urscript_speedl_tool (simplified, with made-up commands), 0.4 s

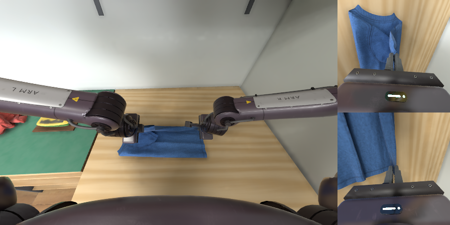R 168 521 326, 0 87 48, 1 -48 87, 4. L -145 462 279, 0 89 46, 1 -46 89, 3. Base. Head 0 50. Camera 1369, 0 77 64, 100 0 0

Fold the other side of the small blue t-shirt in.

right: speedl(in_tool([0.001, -0.026, 0.002, -0.21, 0.00, 0.00]), a=5)
right: rq_move(255)
left: speedl(in_tool([0.000, -0.099, 0.025, -0.21, 0.00, 0.00]), a=5)
left: rq_move(255)
set_base([0.000, 0.000, 0.000])
set_head([0.00, 0.00])
